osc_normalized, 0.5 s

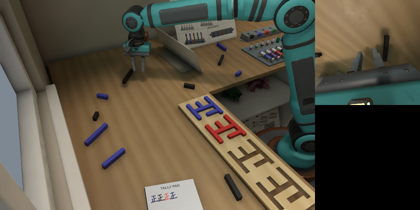R 760 380 83, -1 0 -100, 83 55 -1, 30. Base. Camera 92 987 644, 51 -56 -66, -74 -67 -1

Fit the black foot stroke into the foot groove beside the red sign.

[0.327, 0.032, -0.205, 0.005, 0.008, -0.172, 0.46, 0.000, 0.000, 0.000]
